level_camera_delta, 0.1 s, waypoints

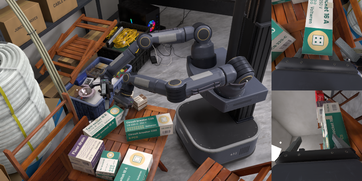R -249 1037 1110, 6 2 -100, 0 100 2, 110. L -188 1127 1082, -39 82 -42, -73 -1 68, 70. Camera 1684, -5 66 75, 100 8 0

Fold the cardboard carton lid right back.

R514500506500492501500 L506502508498506501491
